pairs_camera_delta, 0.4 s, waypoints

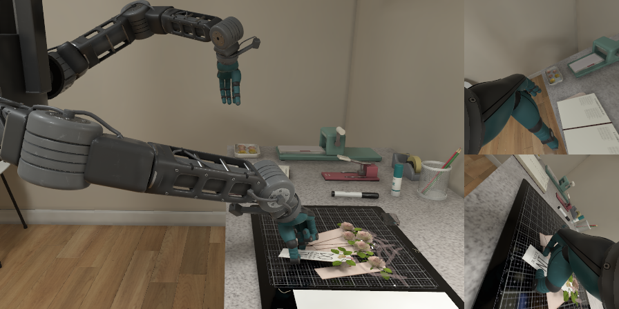R 148 217 865, 28 95 15, 39 -26 89, 19, tips 17 23 107, 17 69 108, 6 44 69, -10 41 61. L 9 -169 1277, 12 98 18, 13 17 -98, 96, tips 15 12 123, 21 -106 124, 4 -106 125, -13 -107 122. Camera 458, 2 -96 -28

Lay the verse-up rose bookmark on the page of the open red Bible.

R: position x=+0 y=-8 z=-2 grip=-2 thumb thumb_x=+0 thumb_y=+0 thumb_z=-1 index index_x=+0 index_y=-3 index_z=-1 middle middle_x=+0 middle_y=+0 middle_z=+0 ring ring_x=+0 ring_y=+0 ring_z=+1 | L: position x=+0 y=+0 z=+0
